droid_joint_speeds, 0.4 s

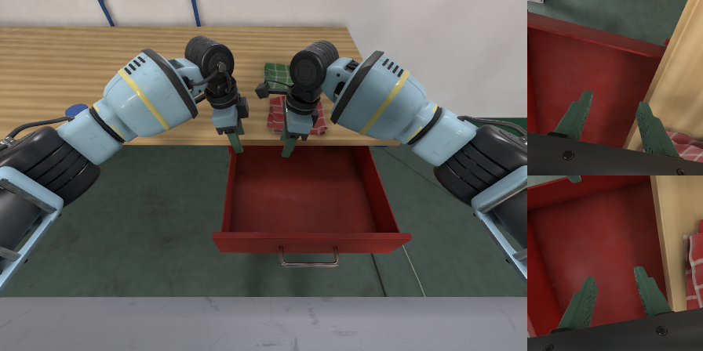R joints 101 17 -70 76 76 -92 -36, 583 -57 861, 0 17 -99, 100 1 0, 46. L joints 100 15 -66 71 -107 93 140, 601 64 862, -1 -17 -99, 100 0 0, 54. Torso joints 384. Base. Head 0 55. Camera 195 0 1275, 57 0 -82, 0 -100 0

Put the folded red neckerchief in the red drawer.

[0.06, -0.15, 0.02, -0.40, 0.01, 0.03, -0.23, 0.58, 0.02, -0.09, -0.01, -0.20, -0.01, -0.05, -0.10, 0.51, 0.000, 0.000, 0.000, 0.000, 0.00, 0.00]
